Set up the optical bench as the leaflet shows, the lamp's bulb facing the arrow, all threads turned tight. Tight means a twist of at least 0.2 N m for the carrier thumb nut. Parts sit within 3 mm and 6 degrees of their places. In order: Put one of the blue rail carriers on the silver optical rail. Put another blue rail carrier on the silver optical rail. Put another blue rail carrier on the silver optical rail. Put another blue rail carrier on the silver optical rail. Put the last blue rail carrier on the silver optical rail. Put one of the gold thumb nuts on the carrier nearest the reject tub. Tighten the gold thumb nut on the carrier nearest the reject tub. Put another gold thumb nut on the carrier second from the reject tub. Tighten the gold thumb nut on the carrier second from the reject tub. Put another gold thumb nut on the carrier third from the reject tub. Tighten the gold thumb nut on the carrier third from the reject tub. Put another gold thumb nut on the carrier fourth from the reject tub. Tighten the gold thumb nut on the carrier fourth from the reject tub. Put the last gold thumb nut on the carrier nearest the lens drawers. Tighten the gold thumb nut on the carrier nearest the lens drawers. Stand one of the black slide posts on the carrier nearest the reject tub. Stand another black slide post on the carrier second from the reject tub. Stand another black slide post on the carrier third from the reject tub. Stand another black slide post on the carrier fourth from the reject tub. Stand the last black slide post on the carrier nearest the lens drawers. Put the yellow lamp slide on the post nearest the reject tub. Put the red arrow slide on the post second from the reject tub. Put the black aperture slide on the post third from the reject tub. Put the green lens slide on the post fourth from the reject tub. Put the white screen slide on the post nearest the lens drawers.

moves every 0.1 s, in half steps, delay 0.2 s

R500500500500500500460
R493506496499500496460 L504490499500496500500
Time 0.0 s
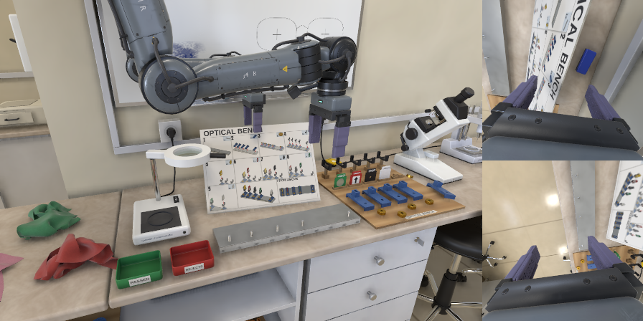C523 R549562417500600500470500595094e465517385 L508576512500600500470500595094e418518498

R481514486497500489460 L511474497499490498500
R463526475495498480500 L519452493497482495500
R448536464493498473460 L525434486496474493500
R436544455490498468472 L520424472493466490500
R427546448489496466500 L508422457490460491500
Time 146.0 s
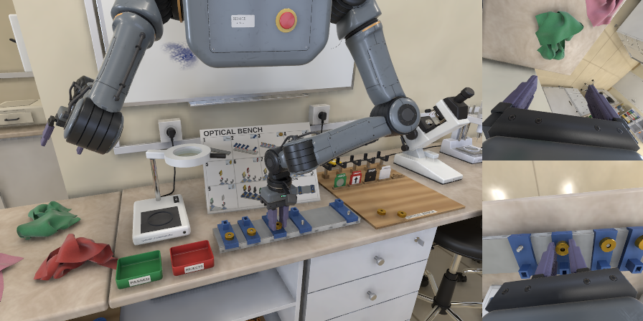C523 R524630432500600500402500480026e599547433 L351578471444582492435450443094e422539395

R499502502500612500500e488474440
R499502502500612500500
R499502502500612500500e482472445
R499502502500612500500e483476456
R499502502500610500500
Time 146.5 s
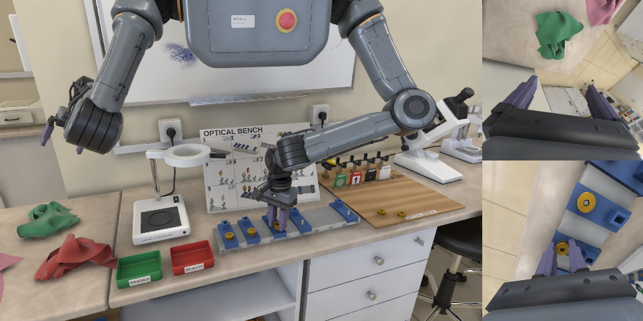C523 R524630432500600500437500577026e595539416 L351578471444582492435450443094e422539395

R499502502500596500500e476474458
R499502502500576500510
R499502502500544500509
hold
hold
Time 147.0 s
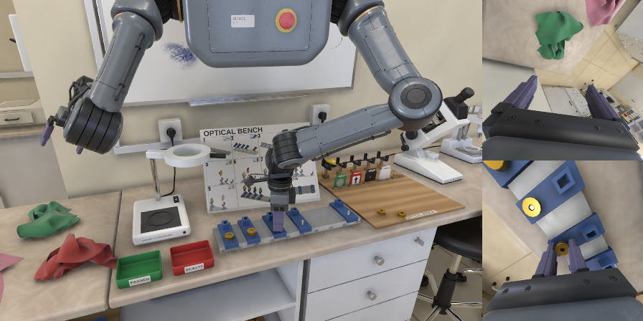C523 R524630432500600500515500599026e591533407 L351578471444582492435450443094e422539395

hold
hold
hold
hold
hold
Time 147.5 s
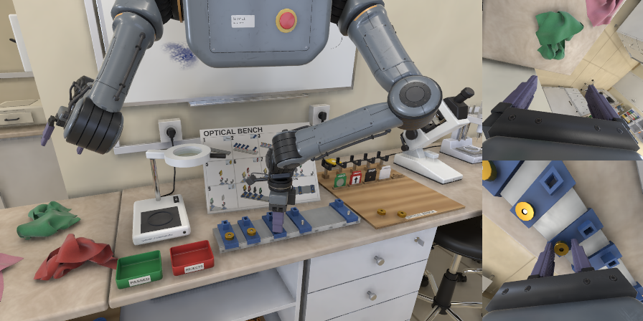C523 R524630432500600500521500598035e590532406 L351578471444582492435450443094e422539395

R498498499500468500500
R498498499500434500500e519524535
R500500500500410500500
R501502502500394500500e526532555
R500500500500388500500
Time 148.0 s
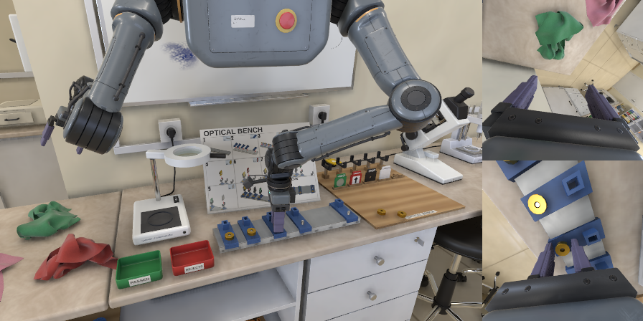C523 R524630432500600500478500598035e593537412 L351578471444582492435450443094e422539395

R500500500500388500500e520532562
R501502498498388499500
R500502500498386499500
R498500499500388500500e508526567
R500500500500388500500
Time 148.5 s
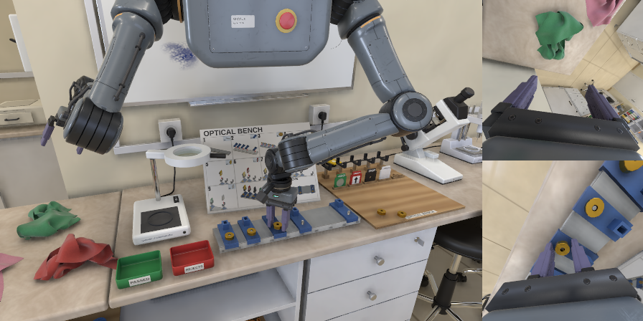C523 R524630432500600500404500526035e599545428 L351578471444582492435450443094e422539395

R499500502500388500500
R500500500498388499500e500524573
R500500500498388499500
R499500502500388500500
R498500499500386500500
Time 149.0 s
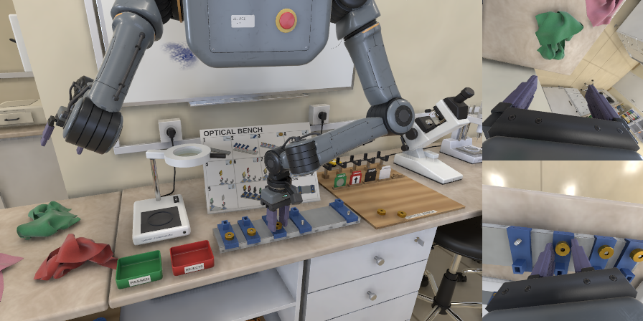C523 R524630432500600500431500427035e599551449 L351578471444582492435450443094e422539395

R499500498500388500500
R500498500498388499500
R500498500498388499500
R500500500500388500500
R500500500500388500500
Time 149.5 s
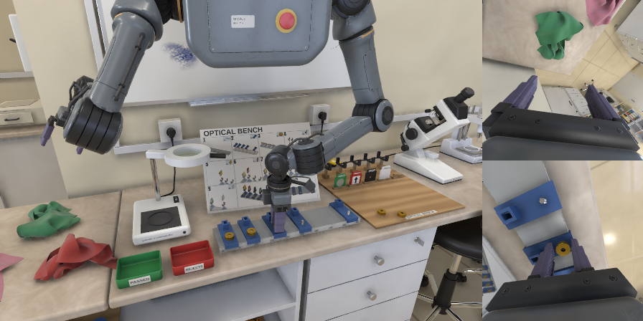C523 R524630432500600500533500406035e597554469 L351578471444582492435450443094e422539395

R500500500498390499500
R501498498498388499500
R499498498498388499500
R498500499498390501500
R500500500498390501500
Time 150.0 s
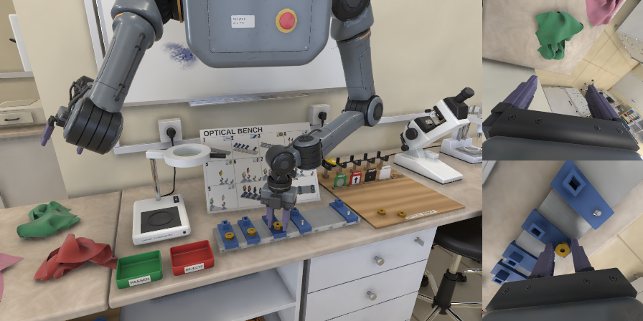C523 R524630432500600500599500485035e595553481 L351578471444582492435450443094e422539395

R501500498500388500500
R498500499500388500500
R500500500500388500500
R502500501500388500500
R500500500498388499500
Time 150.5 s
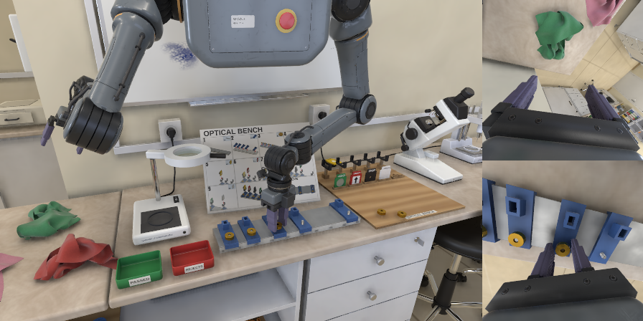C523 R524630432500600500560500580035e592552487 L351578471444582492435450443094e422539395

R498500499498388499500e485504502
R501500498500388500500
R501500498500388500500
R500500500501388498500
R500500500501388498500e457504511
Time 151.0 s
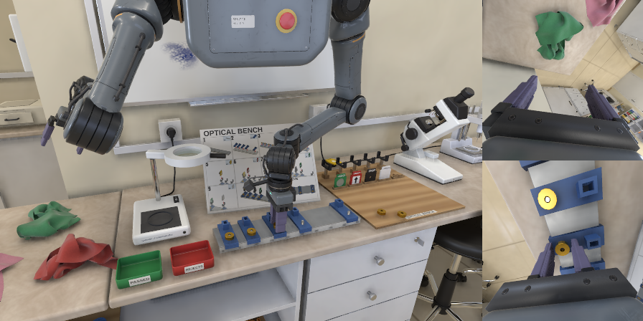C523 R524630432499600500457500590035e584553491 L351578471444582492435450443094e422539395

R500500500500392500500
R500502500500406500500
R500502500501424498466e454500514
R500500500501458498500
R502500499499486498500
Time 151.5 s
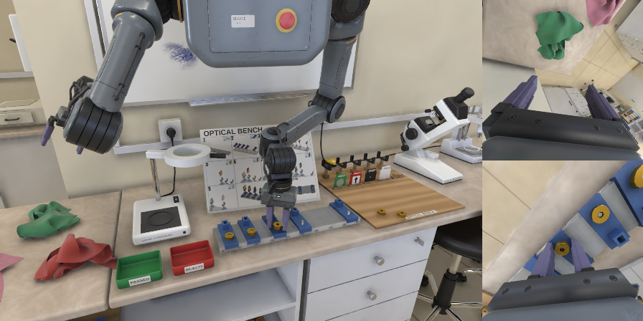C523 R523630432499600500402499518035e570553497 L351578471444582492435450443094e422539395

hold
R500500500500502500500
hold
hold
hold
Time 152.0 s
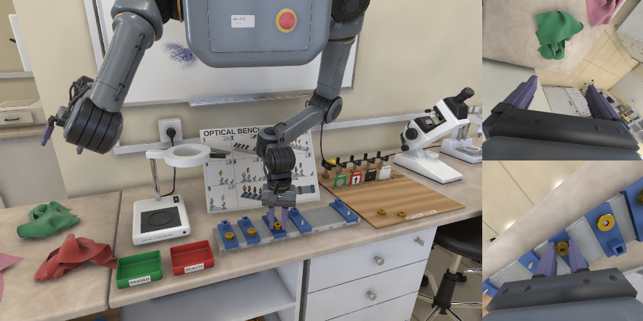C523 R524630432500600500401500512026e569553496 L351578471444582492435450443094e422539395

R500500500500532500500
R500500500500566500500
R498500499500590500500
R498500499500606500500
R498500499500612500500e558496479
R498500499500614500500
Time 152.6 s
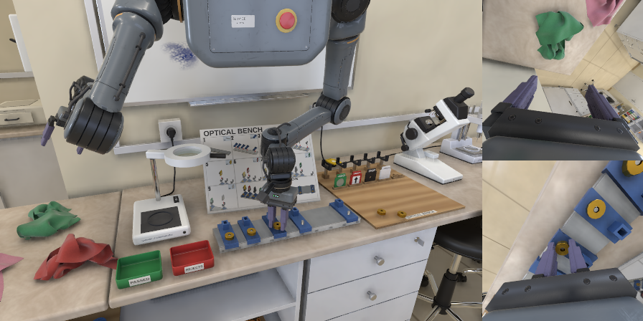C523 R524630432500600500421500561026e580553492 L351578471444582492435450443094e422539395

R498500499500614500500
R498500501500614500500
R498500501500612500500
R498500501500612500500
R498500501500612500500
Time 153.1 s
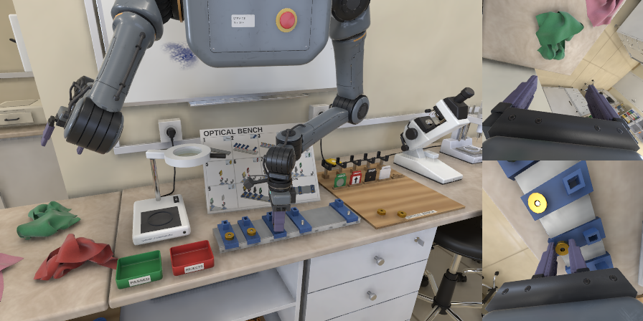C523 R524630432500600500518500598026e590552488 L351578471444582492435450443094e422539395

R498502501500612500500
R499502502500612500500
R499502502500612500500
R499502502500612500500e514504471
R499502502500612500500
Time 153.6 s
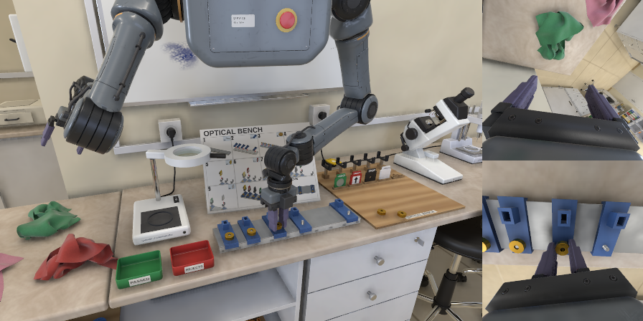C523 R524630432500600500595500530026e594552483 L351578471444582492435450443094e422539395

R499502502500612500500
R499500502500612500500
R499500502500612500500
R499502502500612500500
R499502502500612500500
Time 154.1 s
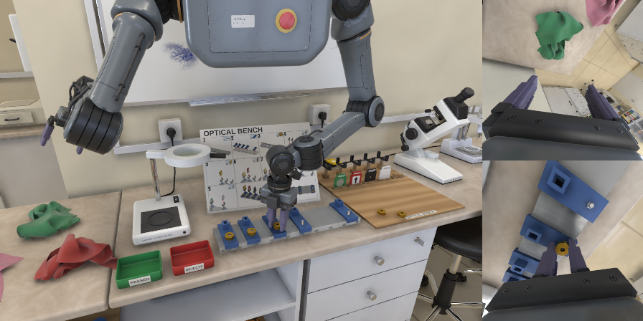C523 R524630432500600500571500430026e596553475 L351578471444582492435450443094e422539395

R499502502500612500500e514498427
R499500502500612500500
R499500502500612500500
R499500502500612500500
R499502502500612500500
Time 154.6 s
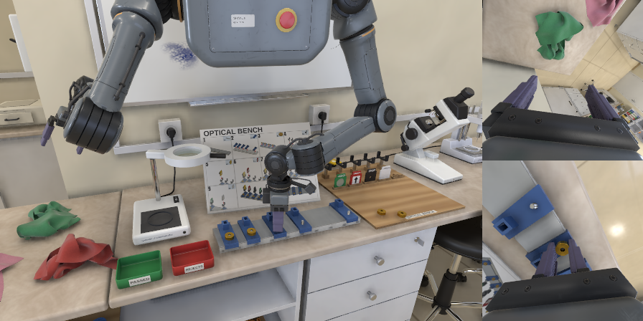C523 R524630432500600500472500404026e598553456 L351578470444582492435450443094e422539395

R499502502500612500500e508480421
R499502502500612500500
R500502500500612500500e501478430
R499502502500612500500
R499502502500612500500
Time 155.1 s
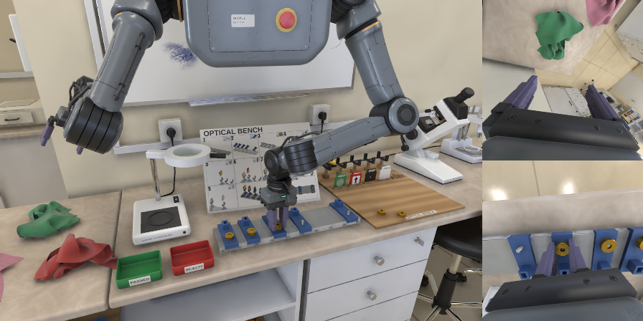C523 R524630432500600500402500481026e599547434 L351578471444582492435450443094e422539395

R499502502500612500500e488472439
R499502502500612500500
R499500502500612500500e481472443
R499500502501612498500
R499500502501608498500e472470446
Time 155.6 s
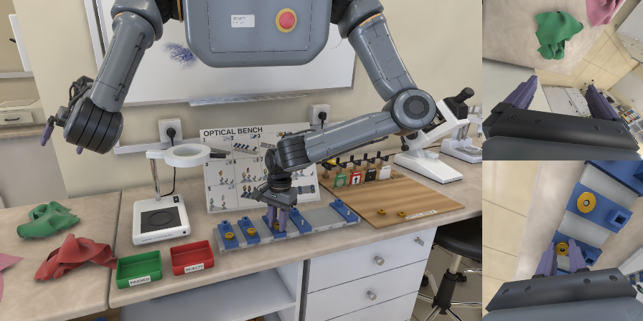C523 R524630432500600499437500578026e596539416 L351578471444582492435450443094e422539395

R499500502500596500500
R499500502500576500510
R499500502500544500509
hold
hold
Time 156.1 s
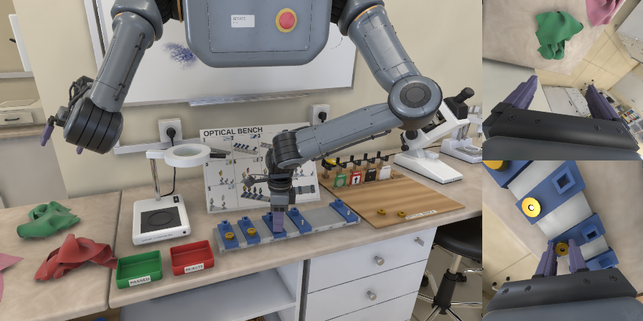C523 R524630432500600499519501598026e589532405 L351578471444582492435450443094e422539395

hold
R499500498500500500500
hold
hold
hold
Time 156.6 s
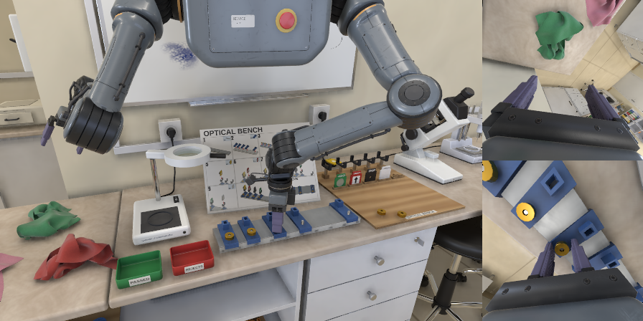C523 R524630432500600500522500598035e589531405 L351578471444582492435450443094e422539395

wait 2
R500500500500468500500e511516520
R500500500500434500500
R501500502500410500500
R500500500500394500500e526532555
R498502499500388500500
R500502500500388500500e522532562
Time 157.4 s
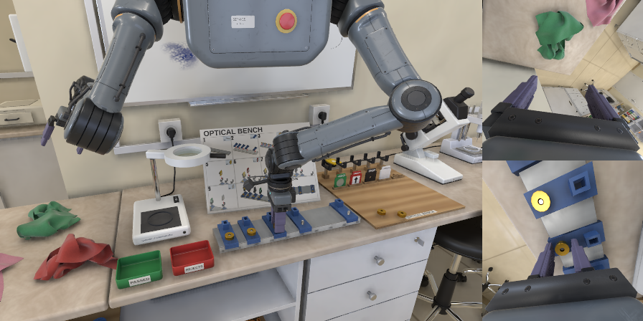C523 R524630432500600500468500595035e594538414 L351578471444582492435450443094e422539395

R500500500500388500500
R500500500500386500500
R500500500500388500500e510528567
R500500500498388499500
R499500502498388499500
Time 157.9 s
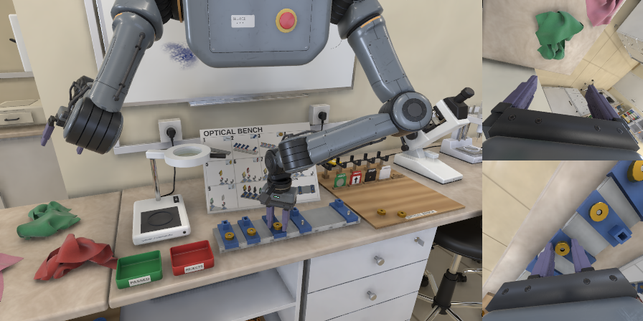C523 R523630432500600500401500516035e599546431 L351578471444582492435450443094e422539395

R498500499500386500500e500522573
R500500500500388500500
R499500502500388500500e496518580
R500500500498388499500
R500500500498388499500
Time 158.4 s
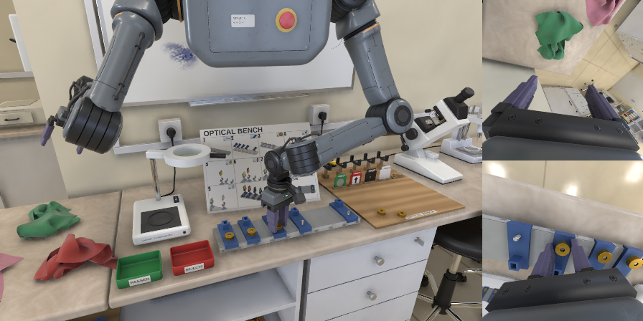C523 R524630432500600500440500420035e599552452 L351578471444582492435450443094e422539395

R498500499500388500500
R500500500500388500500
R498498499498388499500
R501498498498388499500
R501500498498390501500
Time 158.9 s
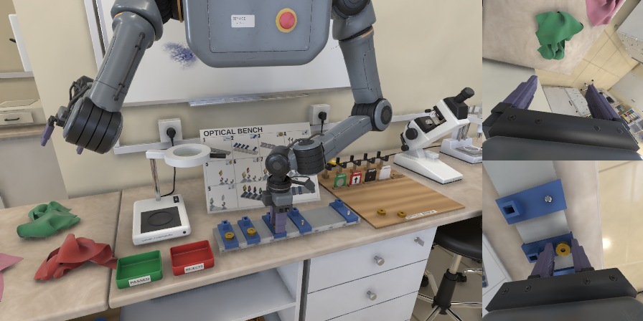C523 R524630432500600501543500410035e596553472 L351578471444582492435450443094e422539395

R500500500498390501500
R500498500500388500500
R498500499500388500500
R498500499498388499500
R500500500498390499500
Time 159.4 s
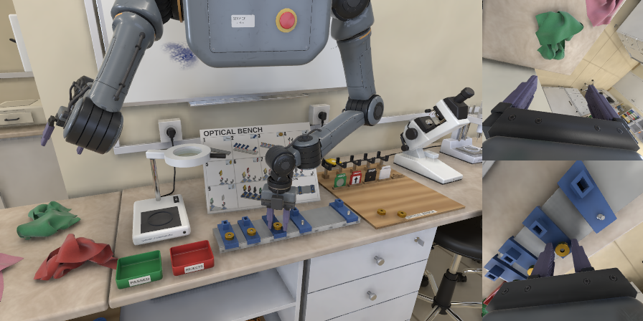C523 R524630432500600501600500496035e595552482 L351578471444582492435450443094e422539395

R500500500500388500500
R500500500500388500500
R500500500498388499500e489502509
R501500498498388499500
R501500498500388500500
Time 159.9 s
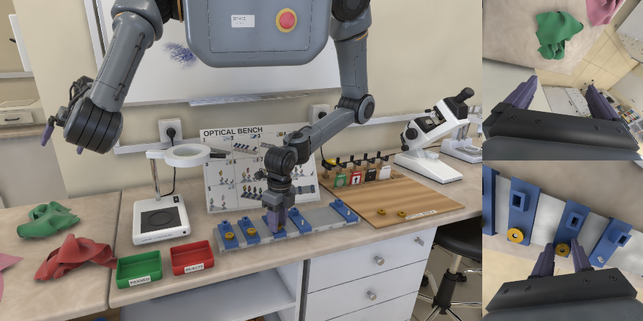C523 R523630432500600500550500586035e591552487 L351578471444582492435450443094e422539395

R498500499500388500500e474504511
R500500500500388500500
R502500499498388499500
R500500500501390498500
R498500499501392498500
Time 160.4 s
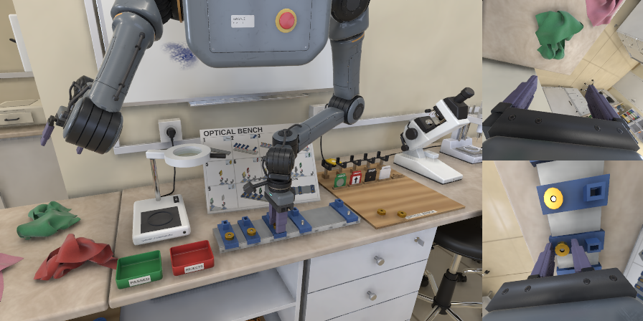C523 R524630432499600500456500590035e584553491 L351578471444582492435450443094e422539395

R498500499500404500500e447498518
R499502502500424500466
R502502501501458498500
hold
hold
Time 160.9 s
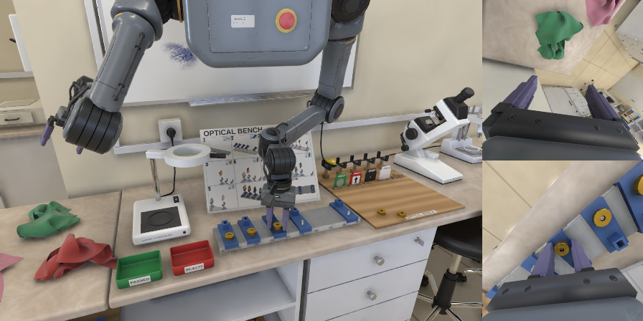C523 R523630432499600500401499514035e568553497 L351578471444582492435450443094e422539395

hold
R500500500500500500500
hold
hold
R500500500500532500500
R498500499500566500500
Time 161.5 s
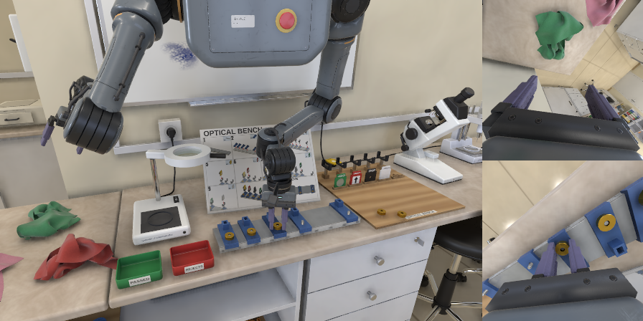C523 R524630432500600500401500512026e569553497 L351578471444582492435450443094e422539395

R498500499500590500500
R498500499499606502500
R498500499499612502500e559496481
R498500499500612500500
R499500502498614499500
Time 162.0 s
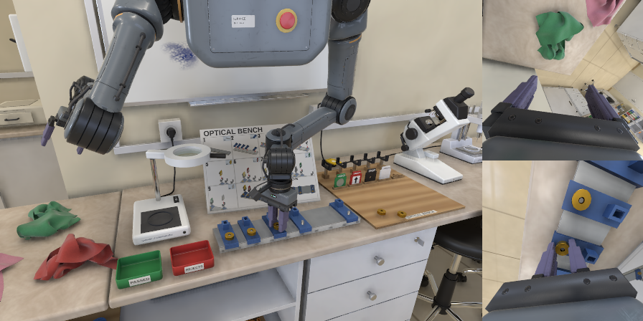C523 R524630432500600500444500583026e583553491 L351578471444582492435450443094e422539395

R499500502498612499500
R499500502500612500500
R499500502500612500500
R499500502500612500500
R499500502500612500500
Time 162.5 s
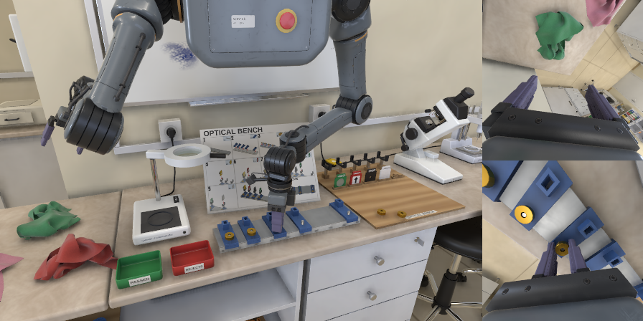C523 R524630432500600500548500588026e592552487 L351578471444582492435450443094e422539395

R499500502500612500500
R499500502500612500500
R499500502500612500500
R499500502500614500500e515502463
R499500502498612499500
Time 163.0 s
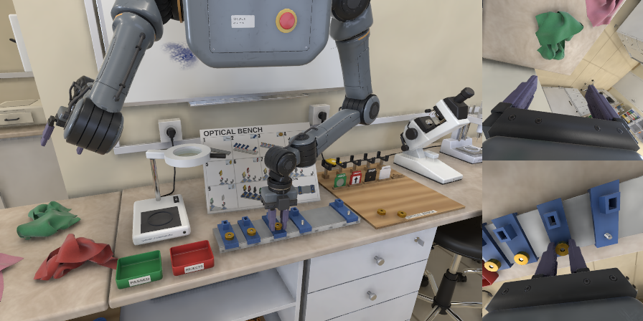C523 R524630432500600500600500499026e595552482 L351578471444582492435450443094e422539395

R499500502498612499500
R499500502500612500500
R499500502501612498500
R499500502500612500500
R499500502500612500500
